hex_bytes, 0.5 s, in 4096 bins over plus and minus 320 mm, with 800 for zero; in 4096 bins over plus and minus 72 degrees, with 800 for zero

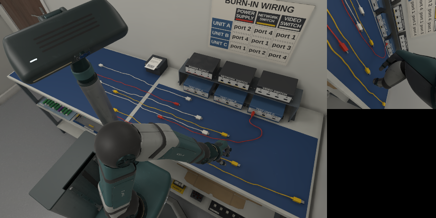R 187 846 370, 40 88 -23, 50 0 87, 17, tips 15 25 124, 15 69 126, 7 44 74. Base. Camera 1819, -8 78 62, 100 10 0

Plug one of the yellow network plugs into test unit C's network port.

800800800800800800D24800800800800800800800800800BD6800800
